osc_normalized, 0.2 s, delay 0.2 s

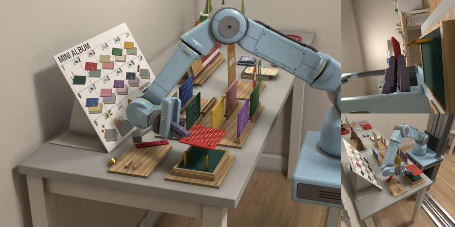R 439 345 88, -81 58 -5, 9 5 -99, 3. Camera 22 1585 683, 32 -87 -38, -94 -34 -2

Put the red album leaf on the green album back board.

[0.000, 0.000, 0.000, 0.000, 0.006, 0.000, 1.00]
